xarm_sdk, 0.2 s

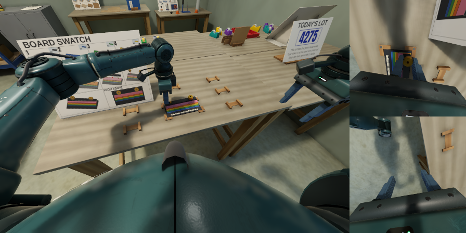R 350 -372 151, 0 0 -100, 98 19 0, 70. L 502 41 48, -1 0 -100, 99 12 -1, 24. Base. Head 0 52. Camera 105 0 418, 62 0 -78, 0 -100 0
right.set_servo_cartesian([349.9, -371.7, 151.3, -180.0, -0.3, 100.8])
right.set_gripper_position(538)
left.set_servo_cartesian([501.6, 41.2, 47.6, -179.7, 0.1, 96.9])
left.set_gripper_position(184)
base.move(0.0, 0.0, 0.0)
head.move(0.1, 51.5)

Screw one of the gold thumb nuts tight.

left.set_servo_cartesian([504.6, 26.2, 45.6, -179.7, 0.1, 96.9])
left.set_gripper_position(116)
base.move(0.0, -0.1, 0.0)
